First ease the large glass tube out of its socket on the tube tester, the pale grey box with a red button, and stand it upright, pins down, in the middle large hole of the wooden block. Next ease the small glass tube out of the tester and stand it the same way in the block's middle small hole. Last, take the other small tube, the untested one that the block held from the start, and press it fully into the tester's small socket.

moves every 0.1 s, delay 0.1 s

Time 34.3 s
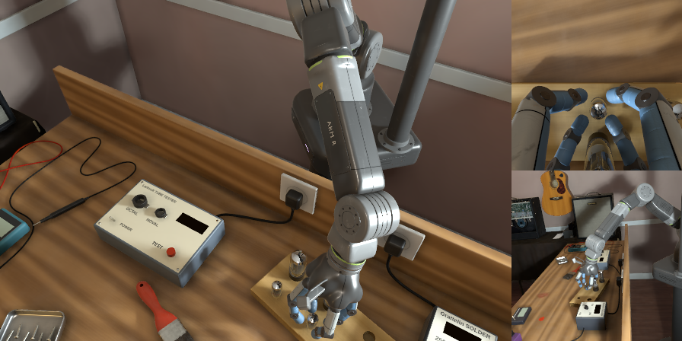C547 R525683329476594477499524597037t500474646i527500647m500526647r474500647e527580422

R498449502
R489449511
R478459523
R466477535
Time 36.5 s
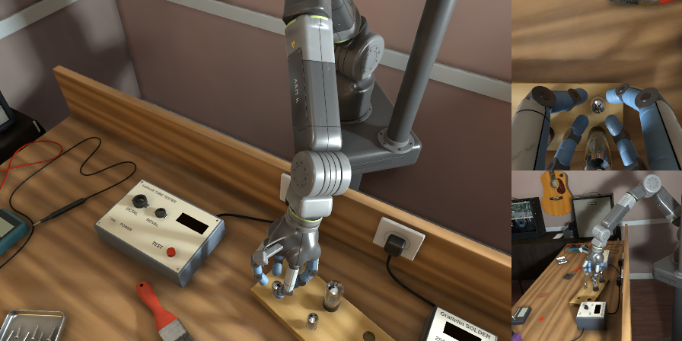C547 R509679345476594476498524597036t500474646i526500647m500526647r474500647e522571437

Rt500505500i494500500m500494500r505500500
R500505500t500504500i495500500m500494500r505500500
Rt500504500i494500500m500494500r505500500
Rt500505500i494500500m500494500r505500500
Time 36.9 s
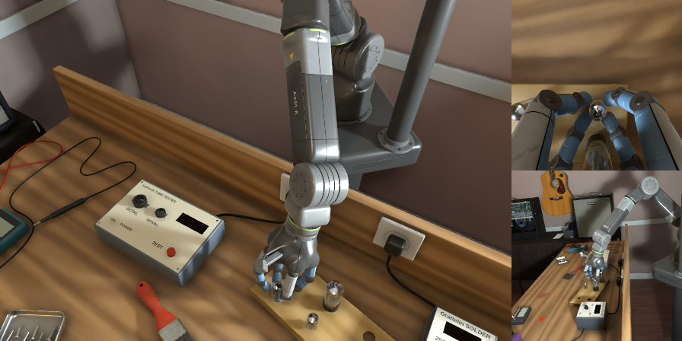C547 R509684345476594476498524597022t500481646i520500647m500519647r480500647e522572435

Rt500499500i499500499m500499499r505500500
Rt500502499i496500498m500495498r503500499
Rt500505497i491500495m500490495r508500496
R500499500t500508496i487500494m500488494r510500494
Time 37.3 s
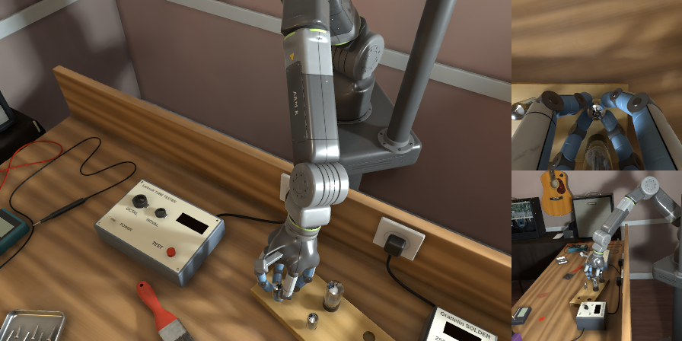C547 R509684345476594476498524597019t500481647i518500647m500516647r483500647e522572435

R500493500t500510495i484500492m500485492r514500492
R500484500t500510495m500484492r515501492
R500470499
R499458500
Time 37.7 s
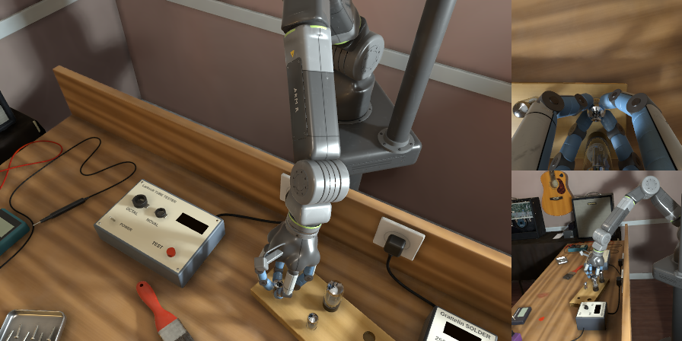C547 R509681345476594476498524597016t500483646i516500646m500515647r484500646e522572435

R493447503499501501500
R485442508498502503500
R468454518495506506500
R453472527493510510500
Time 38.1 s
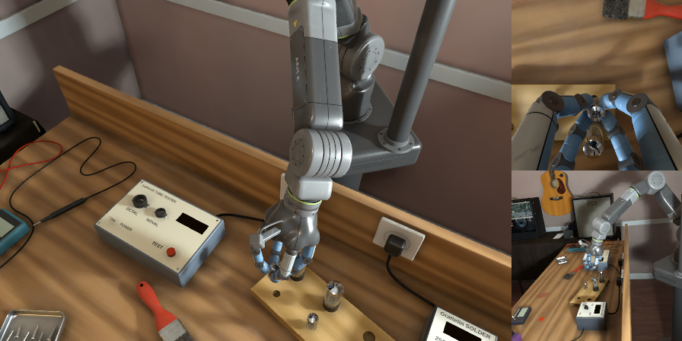C547 R506665346474593475499525597016t500483646i516500646m500515647r484500646e525566442

R442490534490514513500
R438498537489515515500
R437502540489515514500
R438503542491515512500
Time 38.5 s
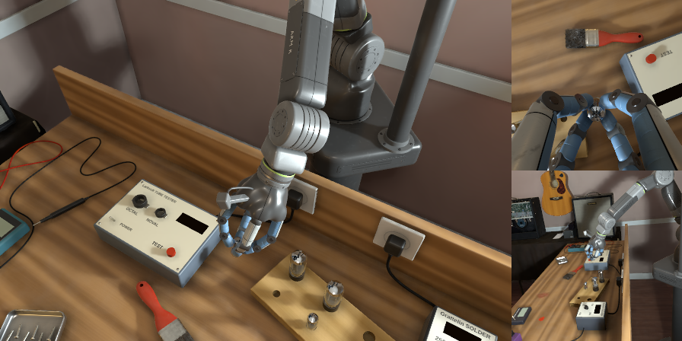C547 R488660356457586471508536593016t500483646i516500646m500515647r484500646e531560451

R438503544495515507500
R439503544499516501500
R440502546501516497500
R442503547502516495500
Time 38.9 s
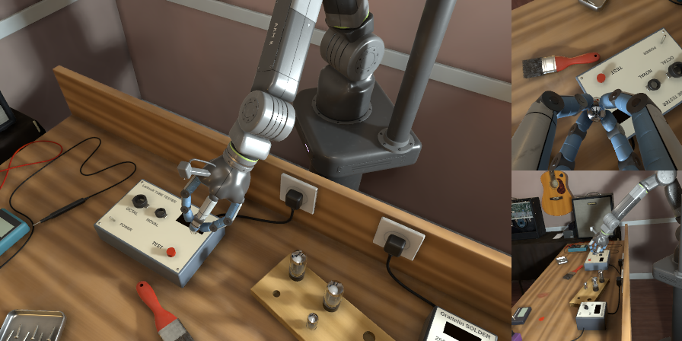C547 R468661370447581474521542588016t500483646i516500646m500515647r484500646e533559455

R446508546502515494500
R451514542502513495500
R465521531
R479523518
